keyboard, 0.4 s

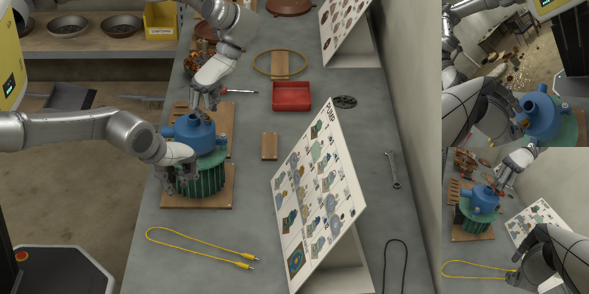R -140 1021 1251, 0 100 1, 75 0 66, 9, tips 16 32 134, 17 69 136, 7 47 81, -11 44 71. L -75 1000 1525, 1 100 0, 75 -1 66, 20, tips 16 -33 134, 26 -69 135, 7 -69 135, -11 -44 71. Base. Camera 1246, -2 59 81, 100 4 0

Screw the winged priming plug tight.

R> w1 x1 L> d2 w2 q39 z2
